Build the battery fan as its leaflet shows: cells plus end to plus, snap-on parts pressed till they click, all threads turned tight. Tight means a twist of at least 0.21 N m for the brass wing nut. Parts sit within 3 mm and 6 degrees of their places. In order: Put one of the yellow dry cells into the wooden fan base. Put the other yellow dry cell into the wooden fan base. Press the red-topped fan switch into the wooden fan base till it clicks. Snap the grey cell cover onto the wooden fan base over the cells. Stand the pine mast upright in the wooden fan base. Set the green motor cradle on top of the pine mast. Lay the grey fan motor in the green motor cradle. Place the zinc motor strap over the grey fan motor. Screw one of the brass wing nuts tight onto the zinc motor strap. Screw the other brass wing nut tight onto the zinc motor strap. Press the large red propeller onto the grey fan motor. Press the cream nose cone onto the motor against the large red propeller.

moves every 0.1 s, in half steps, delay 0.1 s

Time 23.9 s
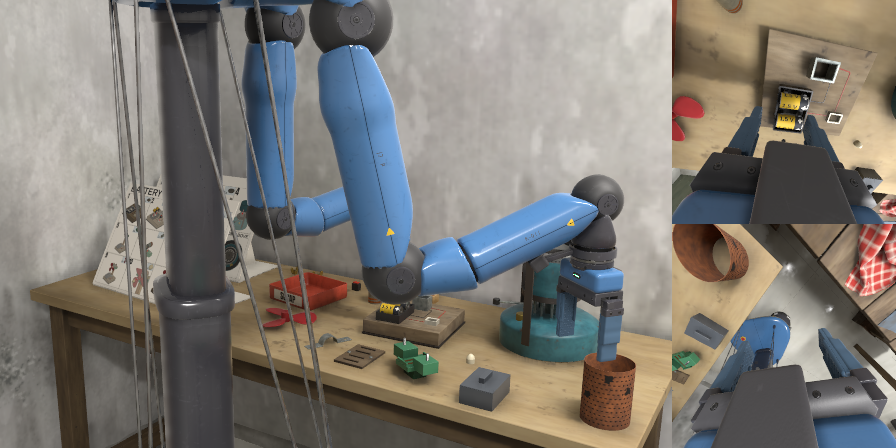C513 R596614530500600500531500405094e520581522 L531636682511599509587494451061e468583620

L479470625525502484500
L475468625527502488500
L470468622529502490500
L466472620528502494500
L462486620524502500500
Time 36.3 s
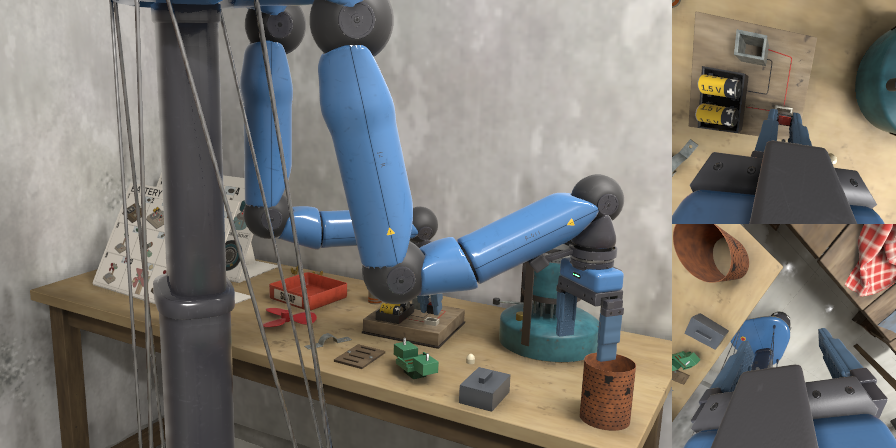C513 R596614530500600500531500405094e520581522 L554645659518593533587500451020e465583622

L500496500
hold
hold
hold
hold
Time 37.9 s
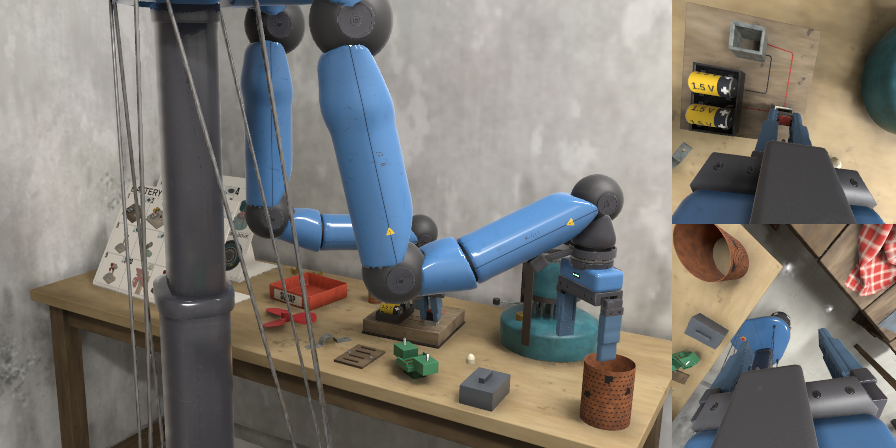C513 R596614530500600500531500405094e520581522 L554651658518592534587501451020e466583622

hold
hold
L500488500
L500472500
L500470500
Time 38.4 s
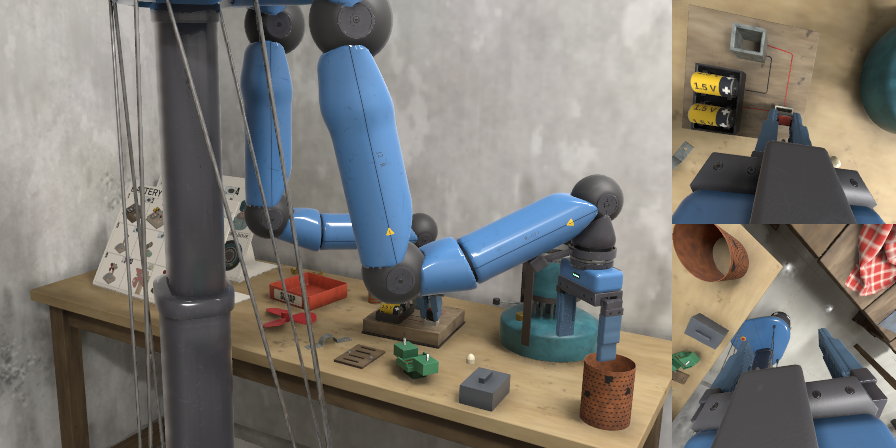C513 R596614530500600500531500405094e520581522 L554648658518593533587500451020e466583622

L498480500
L498490500
hold
hold
hold
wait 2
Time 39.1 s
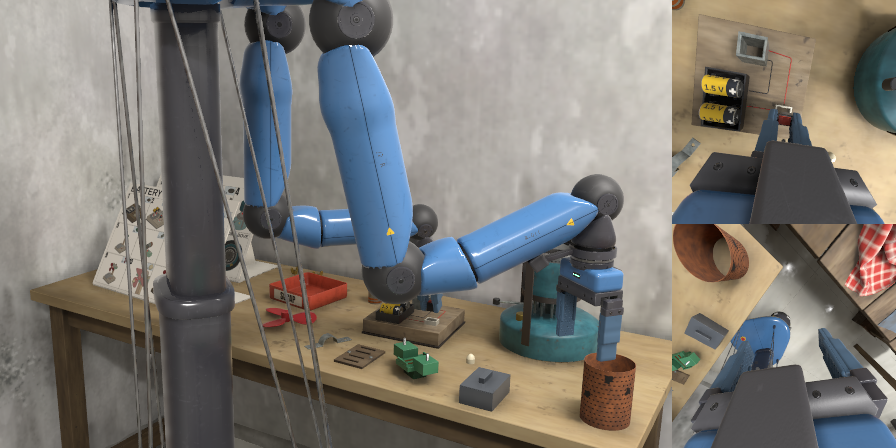C513 R596614530500600500531500405094e520581522 L554645658518593533587501451020e465583622

hold
L502510502
L502520504
L502520504
L500518502
L500514500
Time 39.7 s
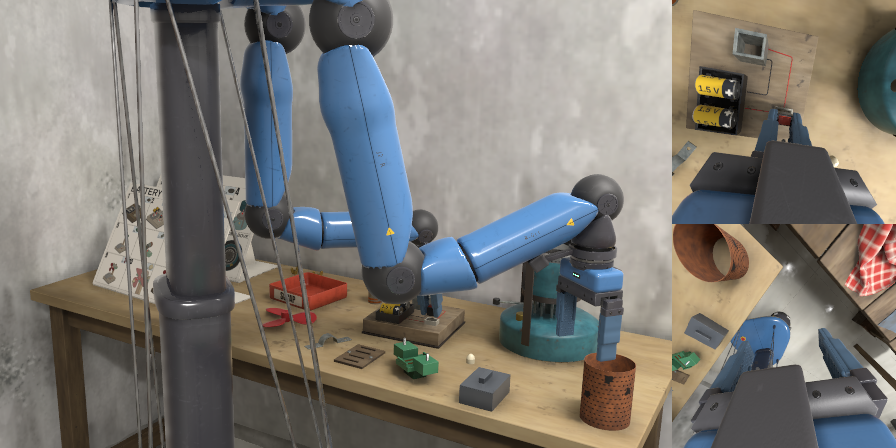C513 R596614530500600500531500405094e520581522 L554649659518593533587501452020e466583622

L500512500
L500508498
L500506500
L500504500
hold
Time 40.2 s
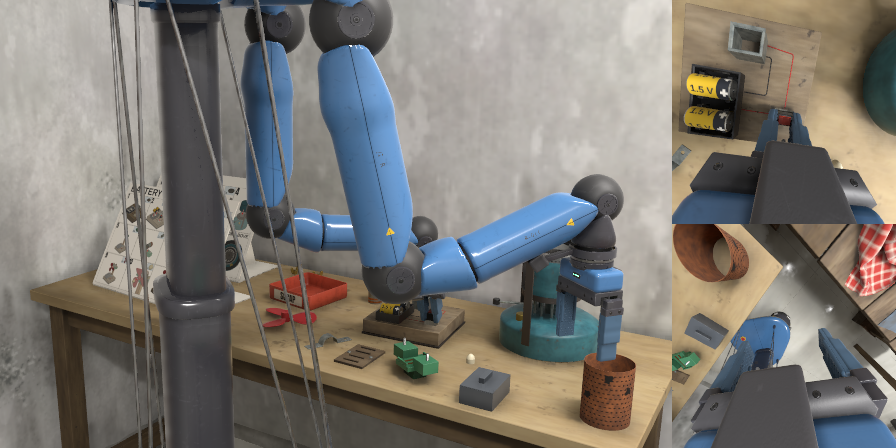C513 R596614530500600500531500405094e520581522 L554651659518592534587501451020e467583622

hold
L500502500500500500510
L500500500500500500509
hold
hold
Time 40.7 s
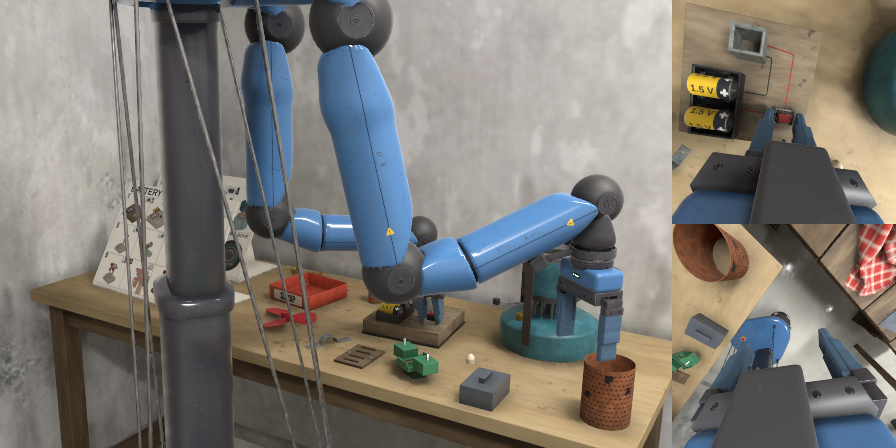C513 R596614530500600500531500405094e520581522 L554651659518592534587500451030e466583622

L500498500
hold
hold
hold
L500498500485500507500
L502498502471500516500
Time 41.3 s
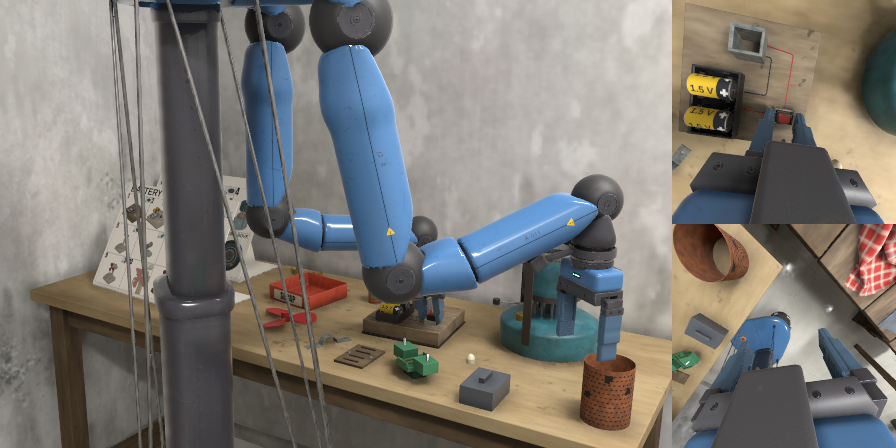C513 R596614530500600500531500405094e520581522 L554651659517593532587501451029e468583622

L504500504462498521500
L502502504460498521500
L502500502471500516500
L500498502483500509500
hold
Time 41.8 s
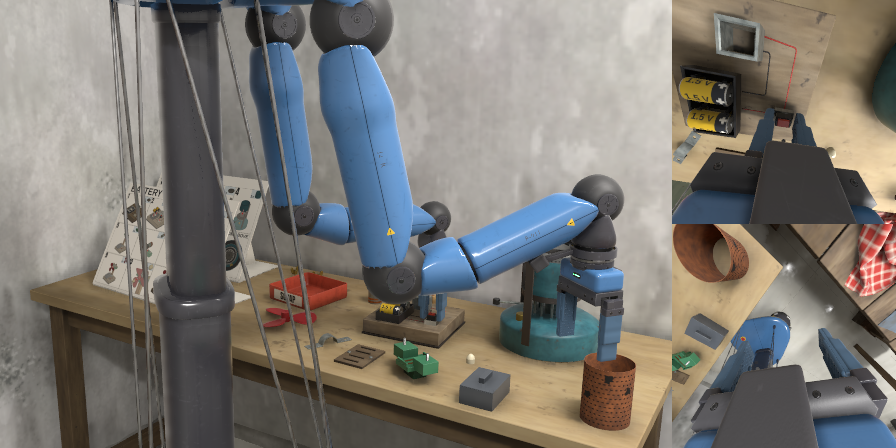C513 R596614530500600500531500405094e520581522 L555651660501600502588500452029e481582628

hold
L498498498500500500500
hold
hold
L500500500500500502500
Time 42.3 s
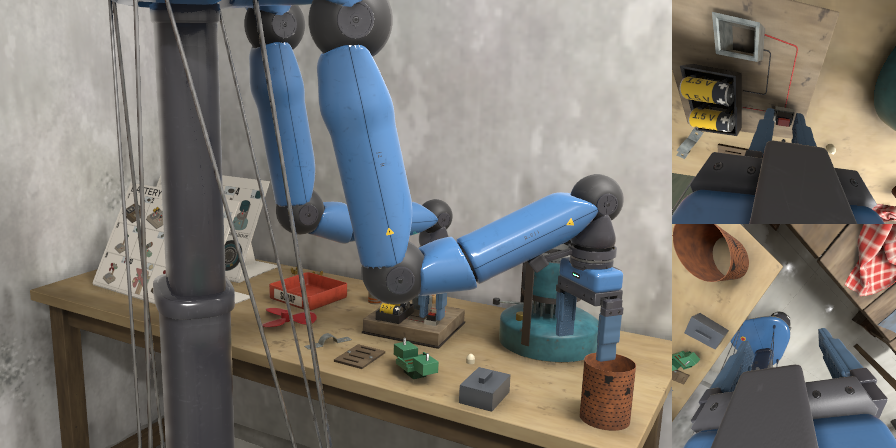C513 R596614530500600500531500405094e520581522 L554651660500600501588500452029e481582628

L498500500498500502471
hold
hold
hold
hold
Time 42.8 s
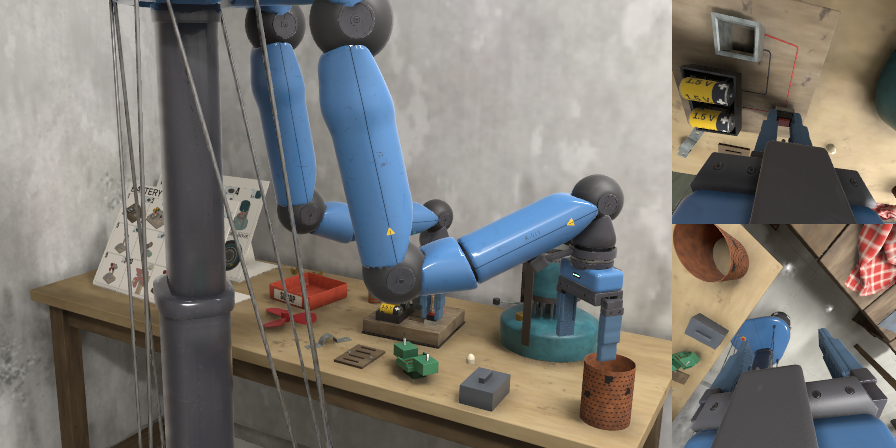C513 R596614530500600500531500405094e520581522 L554651660500600500588500452020e482582628

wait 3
L500504500
L500508500
L498512500
L498518500
L498522500
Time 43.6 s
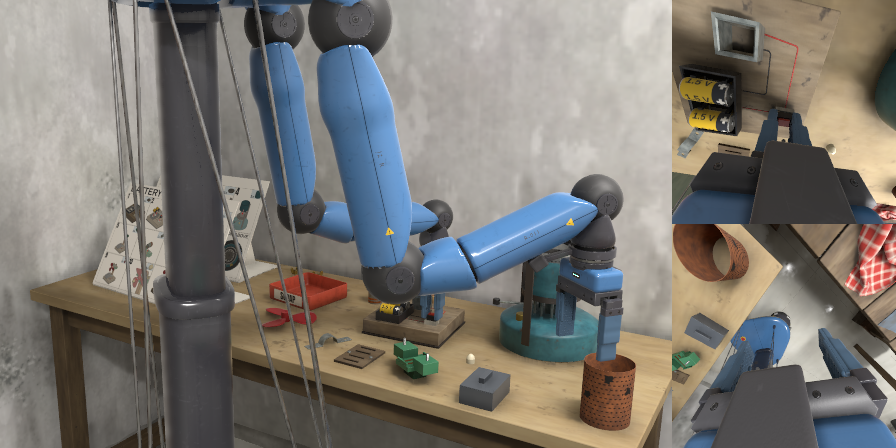C513 R595614530500600500531500405094e520581522 L554651660500600500588500452020e482582628

L498526500
hold
hold
hold
L500514500
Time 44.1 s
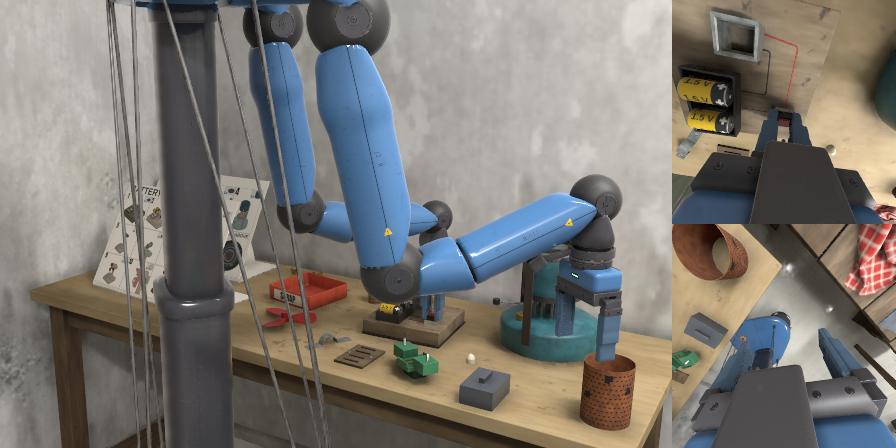C513 R595614529500600500531500405094e520581522 L554652660500600500588500452020e482582628

L500506500
L500500500500500500500
L500494500
hold
hold
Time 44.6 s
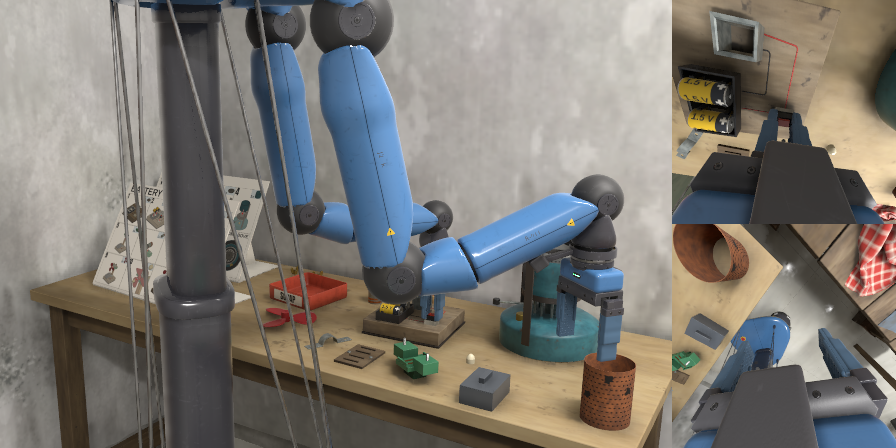C513 R596614530500600500531500405094e520581522 L554652660500600500588500452020e481582628

hold
L502496500
hold
hold
L500496500500500500513
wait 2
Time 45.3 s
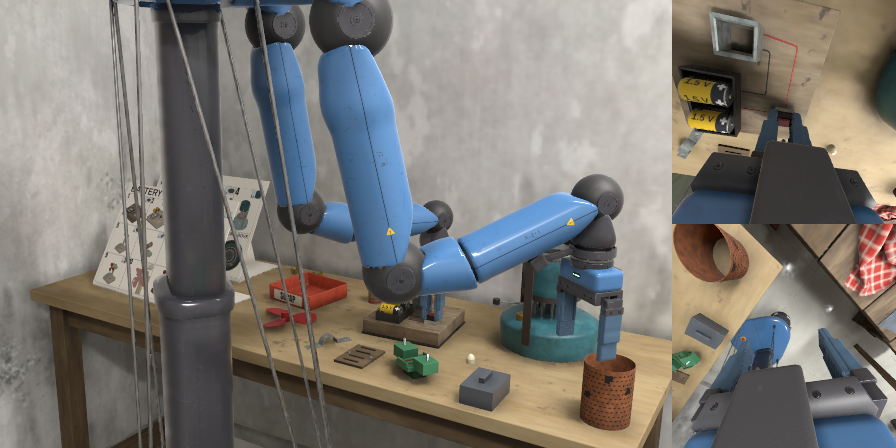C513 R596614530500600500531500405094e520581522 L554652660500600500588500452020e482582628

hold
hold
hold
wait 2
L500474498
L501448492
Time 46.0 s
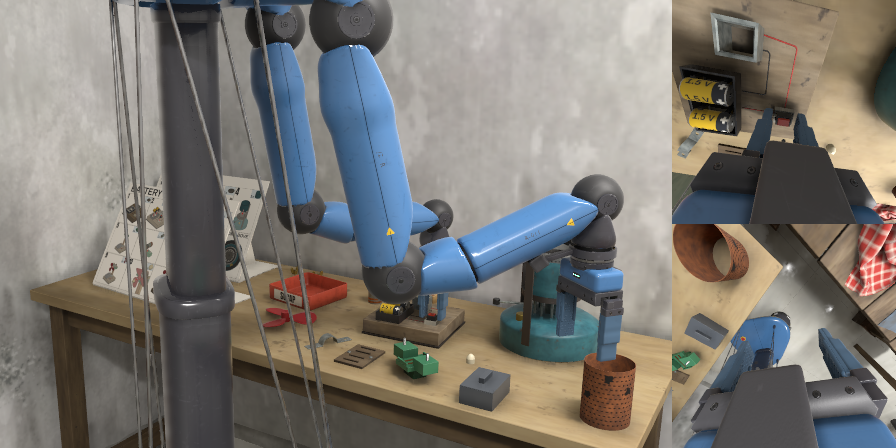C513 R596614530500600500531500405094e520581522 L554650660500600500588500452033e481582628

L507452460500500496500
L511468423503500492540
L515478397503502490540
L518482383501504490540
L518484377497504492540
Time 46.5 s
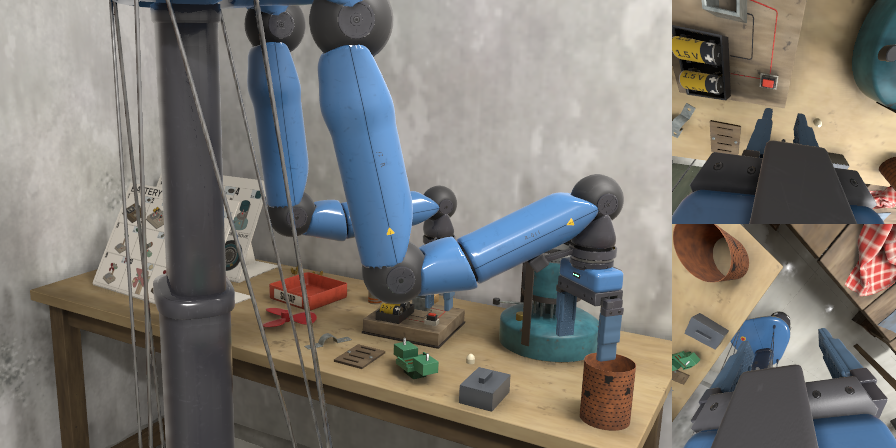C513 R596614530500600500531500405094e520581522 L557640641506600502587496451033e475583624

L518486377495504492540
L516486377495506492539
L516488377495506492500
L522502377494506498500
L530518384496504506500
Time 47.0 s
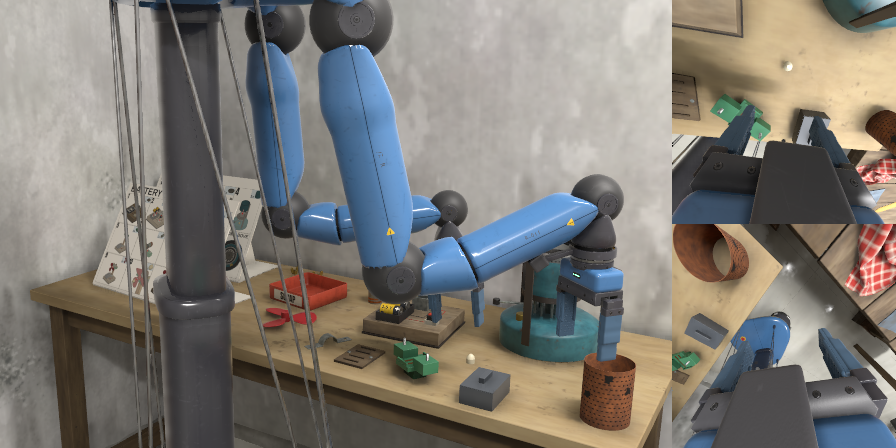C513 R596614530500600500531500405094e520581522 L562636607513599499584488447091e477582622

L535532404499502512500
L533542426503500516500
L525534454503498516500
L514520475501498510500
L505508490500500504500
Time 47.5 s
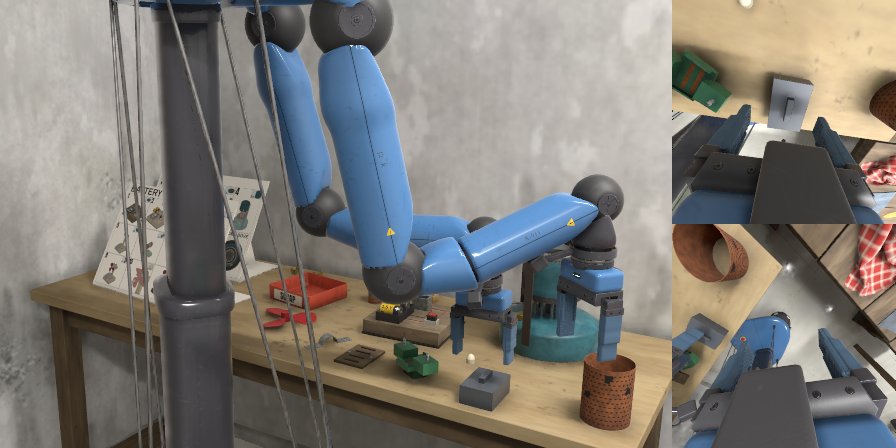C513 R596614530500600500531500405094e520581522 L570645587501600500585500447091e495579614

L500502498
hold
hold
hold
hold
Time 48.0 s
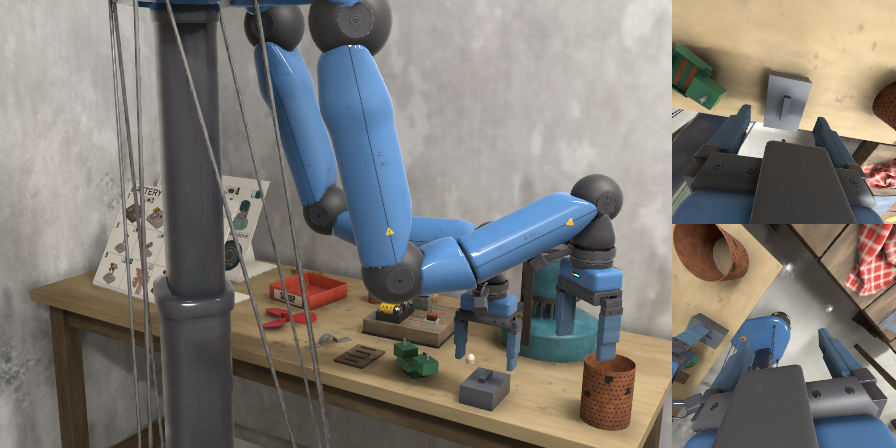C513 R595614530500600500531500405094e520581522 L570646586500600500585500447091e495579614

hold
L500522500
L500542500
L502548500
L502544500
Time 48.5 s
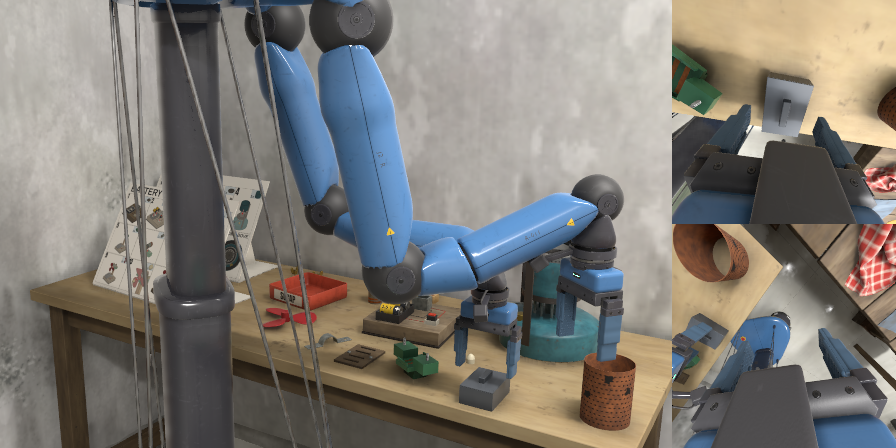C513 R596614530500600500531500405094e520581522 L570652586500600500585500447091e497578613

L502530500
L500518500
L500508500
hold
hold
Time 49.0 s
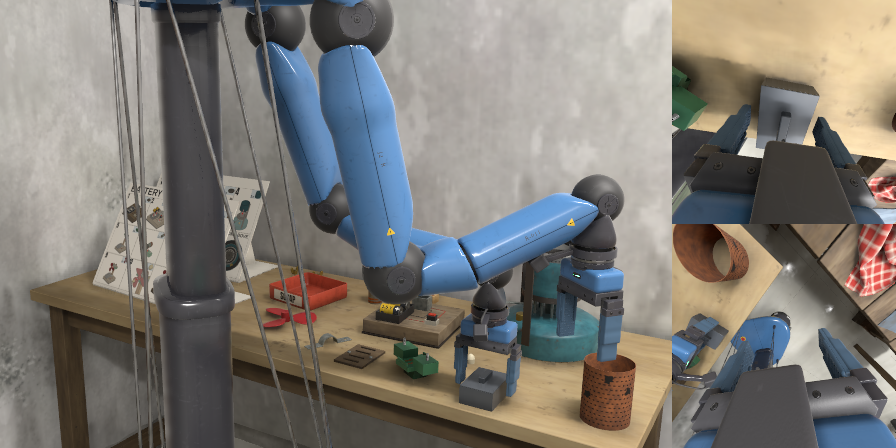C513 R596614530500600500531500405094e520581522 L570658586500600500585500447091e498578612

L500498500500500500466
hold
hold
hold
hold
hold
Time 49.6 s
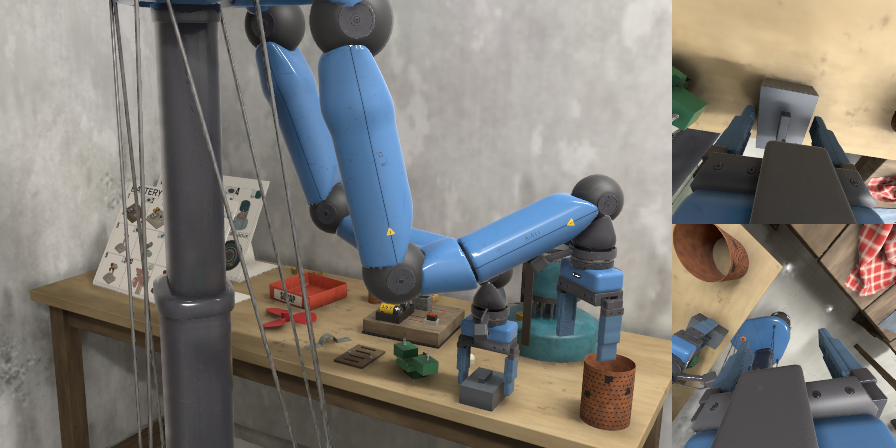C513 R596614530500600500531500405094e520581522 L570658586500600500585500447066e498578613

hold
hold
hold
L500500500500500500490
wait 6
L498474502
L496446506500500498500
L488434525497500490500
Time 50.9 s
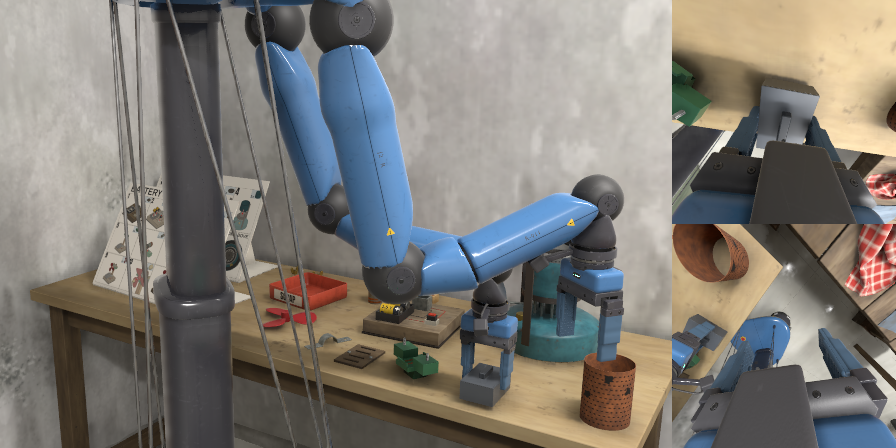C513 R596614530500600500531500405094e520581522 L570652586501600500585499447064e496578613

L477432549495502484500
L467436574497502482500
L465444594499500484500
L470462610503498492500
L478480619506498500500
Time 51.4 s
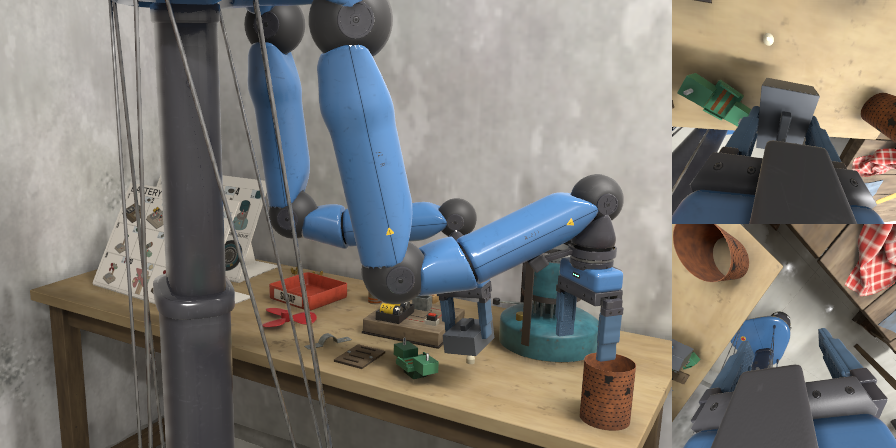C513 R595614530500600500531500405094e520581522 L563636608515599497583486446064e475583622

L480490621506498506500
L476494621505496508500
L466496620505496508500
L456496619505496508500
L448494615503494508500
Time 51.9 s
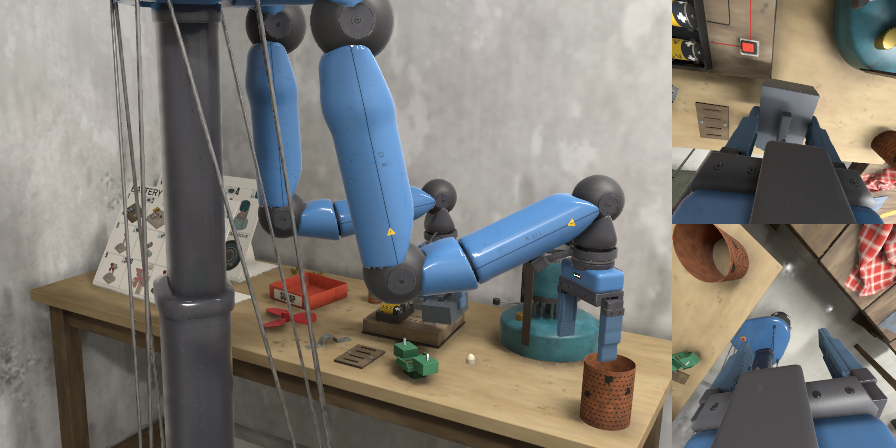C513 R596614530500600500531500405094e520581522 L555634641508600501585493448064e472583623

L442494610501494508500
L435494606501496510500
L431496598499496510500
L437504578499496508500
L450514557500498506500
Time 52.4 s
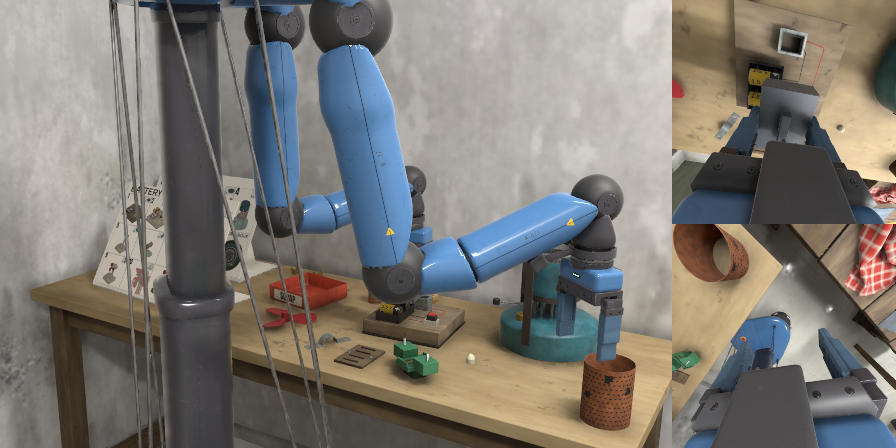C513 R596614530500600500531500405094e520581522 L538634668502600500588499452064e471583623

L470520530
L487520511
L496514502
hold
hold
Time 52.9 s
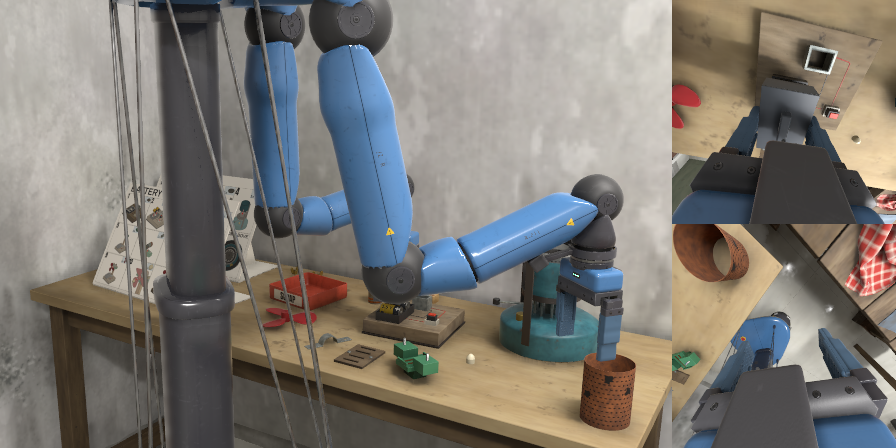C513 R596614530500600500531500405094e520581522 L534638672500600500588500452064e470583623

hold
hold
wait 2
L502510500498500502500
L504522500
L502528500
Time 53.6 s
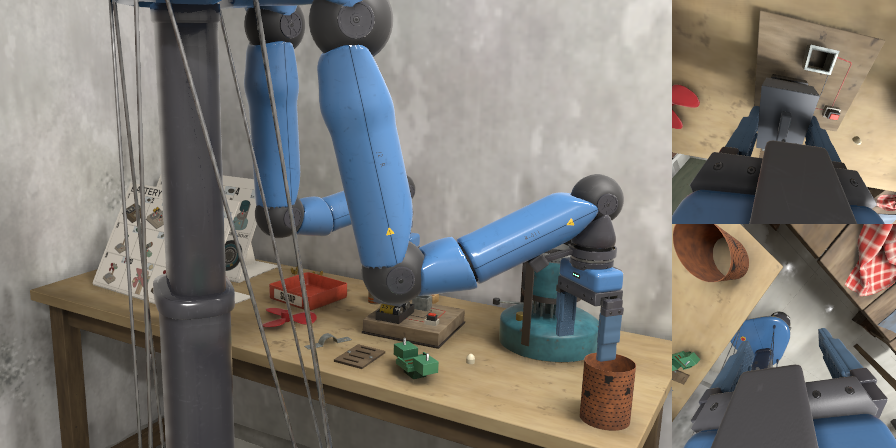C513 R596614530500600500531500405094e520581522 L534640672499600499588501452064e471583624

L500526500
L500518500
L500512498
L500510500
L500512500
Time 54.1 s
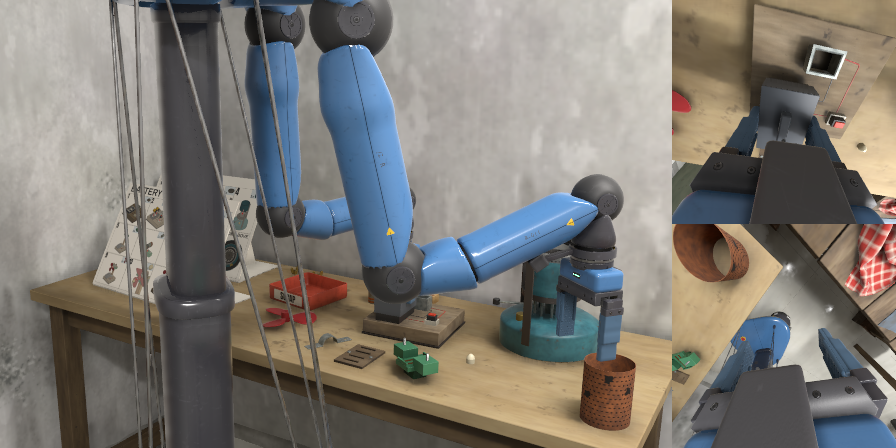C513 R596614530500600500531500405094e520581522 L534645672499600499588501452064e471583624

L500512500
L500510500
hold
hold
L500500500
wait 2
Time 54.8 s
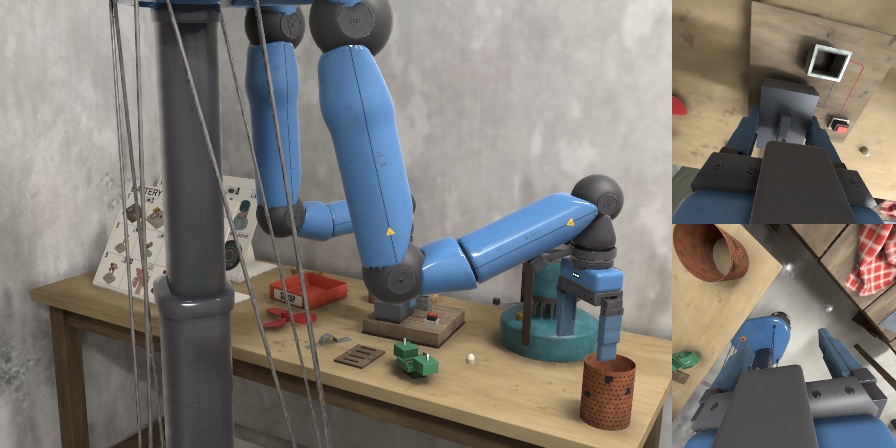C513 R596614530500600500531500405094e520581522 L534648672499600499588501452064e472583624

L500506500
L500512500
L500514500
L500514500
L500520500
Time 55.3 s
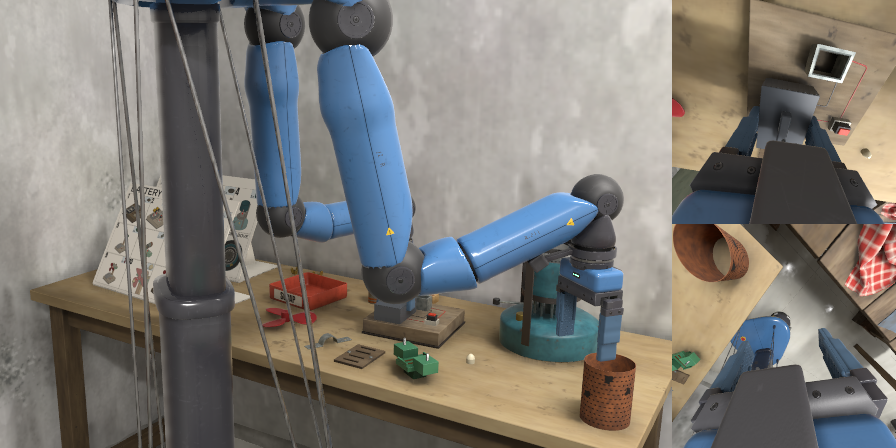C513 R595614529500600500531500405094e520581522 L534649672499600500588500452064e472583624

L500526500
hold
L500526500
hold
hold
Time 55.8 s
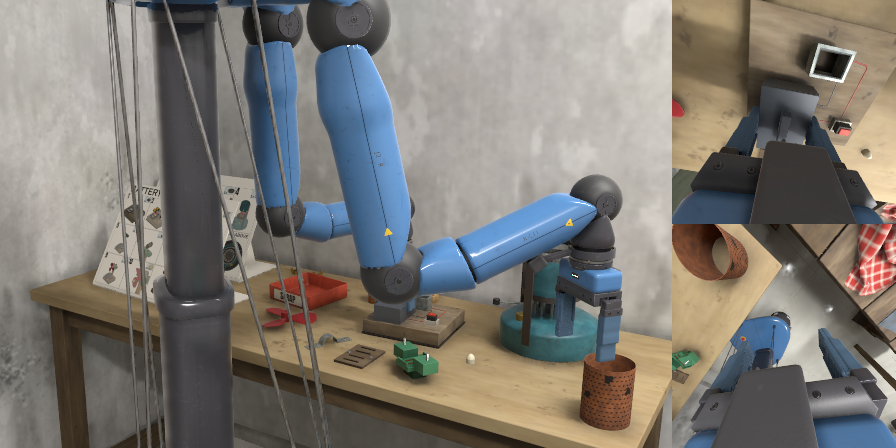C513 R595614529500600500531500405094e520581522 L534649672499600500588500452064e472583624

L500514500
L500504500500500500500
L500498500
L502494500
L502492500
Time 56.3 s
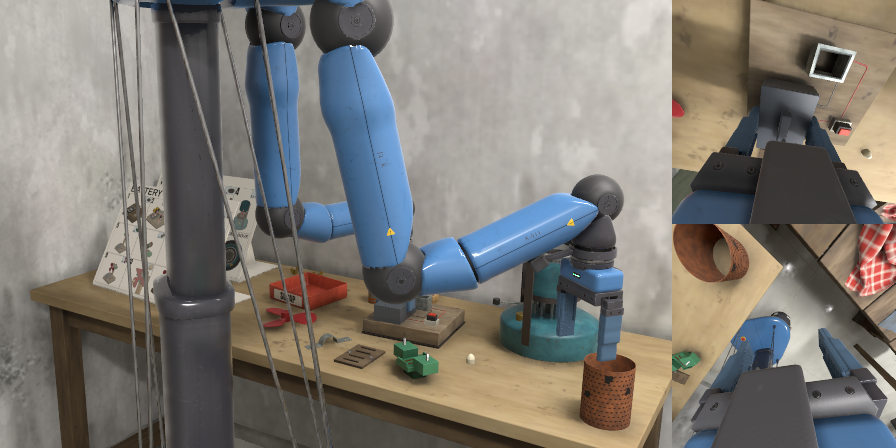C513 R596614530500600500531500405094e520581522 L534649672499600500588500452064e471583624

hold
L502494500
hold
hold
L502496500500500500513
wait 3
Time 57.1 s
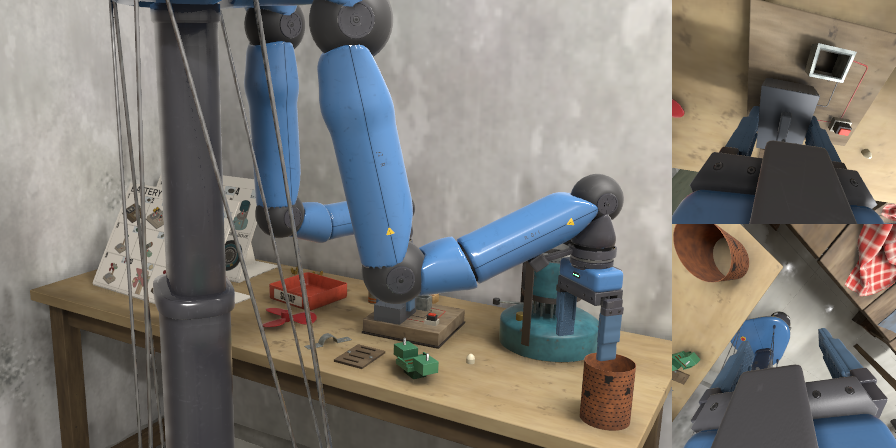C513 R596614530500600500531500405094e520581522 L535649672500600500588500452076e471583624

hold
L498500500
hold
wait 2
L500474500
L500448504502502500477
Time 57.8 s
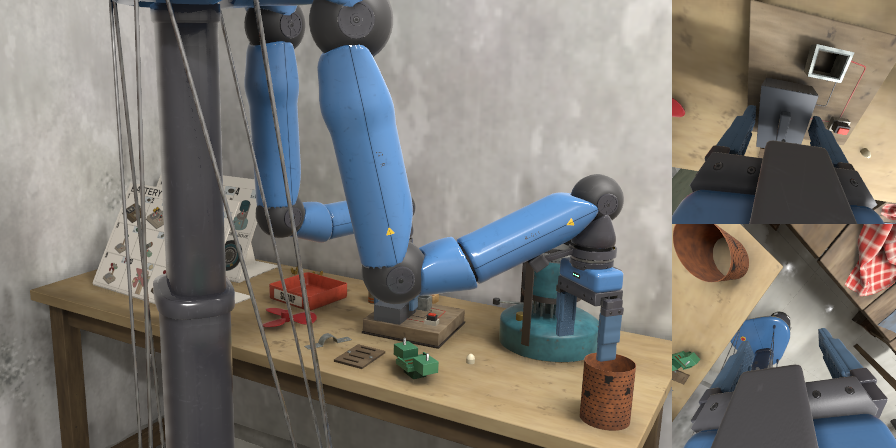C513 R596614530500600500531500405094e520581522 L534648672499600500588501452077e471583624

L498436528508510495500
L496434556517518489500
L491430580525526490500
L483430595531532492500
L465442602532536500500
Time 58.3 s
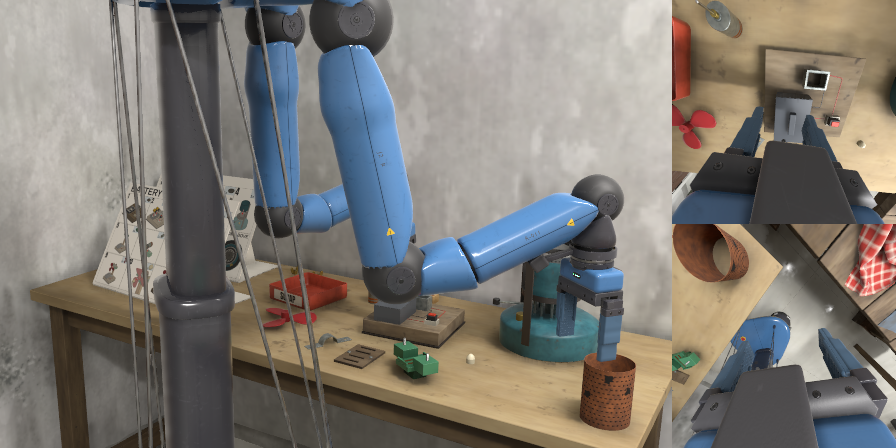C513 R596614530500600500531500405094e520581522 L533629686508599514579502439054e471583624

L447458599532536508500
L434478582525534516500
L434494562519530519500
L449500539511522517500
L471502520505512512500
